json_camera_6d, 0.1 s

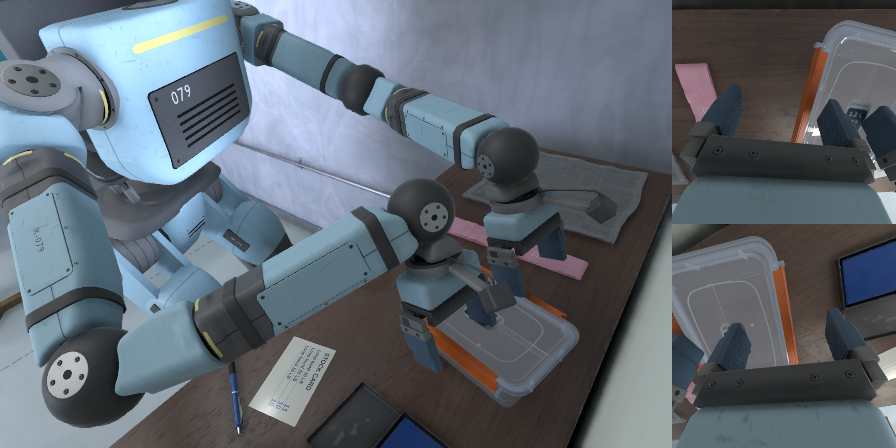R 153 142 506, 32 91 28, -80 42 -44, 94. L 287 64 579, 34 89 30, -79 45 -43, 94. Camera 514, -10 -81 -58
{"right": {"position": [0.153, 0.142, 0.506], "rotation": [0.514, 0.083, -0.854, -0.796, 0.416, -0.439], "gripper": 0.094}, "left": {"position": [0.287, 0.064, 0.579], "rotation": [0.514, 0.092, -0.853, -0.787, 0.446, -0.427], "gripper": 0.094}}

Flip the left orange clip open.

{"right": {"position": [0.155, 0.162, 0.517], "rotation": [0.515, 0.084, -0.853, -0.796, 0.415, -0.440], "gripper": 0.094}, "left": {"position": [0.297, 0.068, 0.587], "rotation": [0.514, 0.091, -0.853, -0.787, 0.446, -0.427], "gripper": 0.094}}
